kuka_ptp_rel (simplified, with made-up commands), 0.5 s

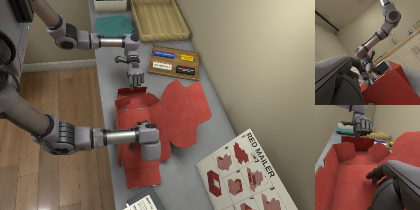R joints 12 -3 75 47 -86 -54, 416 -81 21, -35 31 -88, 50 86 10, 96, tips 15 -12 123, 26 104 125, 5 106 125, -16 107 122, -40 102 103. L joints 12 12 72 91 -93 -96, 425 128 83, 0 -67 -74, 0 74 -67, 29, tips 15 -16 109, 24 -77 110, 5 -43 74, -11 -40 66, -27 -38 60. Torso joints 677. Base. Camera 302 -603 986, 20 56 -80, 98 -18 12

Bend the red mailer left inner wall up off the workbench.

R: GRIP(87.0)
L: PTP_REL {A1 0.41, A2 -0.66, A3 -1.55, A4 1.19, A5 -0.15, A6 -0.80}
L: GRIP(28.6)
L: SET_thumb({thumb_x 0.4, thumb_y 0.5, thumb_z -1.1})
